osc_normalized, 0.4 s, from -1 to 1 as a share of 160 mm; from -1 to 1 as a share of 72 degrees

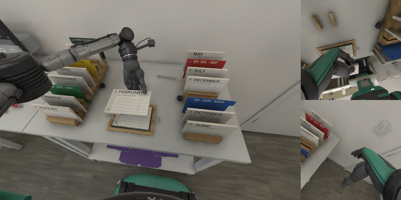R 404 -404 258, 1 1 -100, 100 0 1, 96, tips 15 -12 123, 21 106 124, 4 106 125, -13 107 122, -28 104 102. L 428 79 117, -88 -48 -5, 0 -10 100, 2, tips 14 -38 124, 24 -54 125, 6 -56 125, -10 -43 56, -22 -42 51. Base. Head 8 45. Camera 143 11 464, 59 10 -80, 14 -99 -2

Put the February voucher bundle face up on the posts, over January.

[0.000, 0.000, 0.000, 0.000, 0.000, 0.000, -1.00, 0.000, 0.000, 0.000, 0.000, 0.000, 0.000, 0.000, 0.000, 0.000, 0.000, 0.000, 0.000, 0.000, 0.000, 0.000, 0.003, -0.005, -0.059, -0.002, 0.000, -0.007, 1.00, 0.000, 0.000, 0.000, 0.000, 0.000, 0.000, 0.000, 0.000, 0.000, 0.000, 0.000, 0.000, 0.000, 0.000, 0.000, 0.000, 0.000, 0.000, 0.000, 0.000]
